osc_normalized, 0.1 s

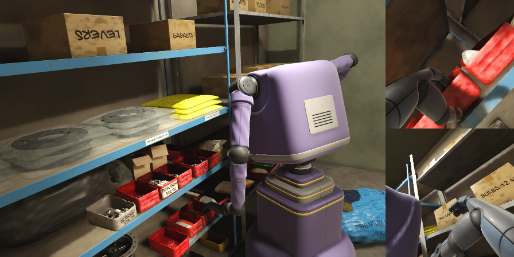R 291 -272 582, -15 99 -6, 77 15 62, 83, tips 17 -11 104, 26 92 107, 7 92 107. L 213 436 41, 45 32 -83, -80 -28 -54, 37, tips 17 -14 106, 26 -66 107, 7 -66 107. Camera -979 1124 898, 85 -45 -26, -49 -87 -8

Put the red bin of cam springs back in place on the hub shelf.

[0.000, 0.000, 0.000, 0.000, 0.000, 0.000, -1.00, 0.000, 0.000, 0.000, 0.000, 0.000, 0.000, 0.000, 0.000, 0.000, 0.000, 0.000, 0.000, 0.000, 0.000, 0.000, 0.32, 0.000, 0.000, 0.000, 0.000, 0.007, 0.000, 0.000, 0.007, 0.000]
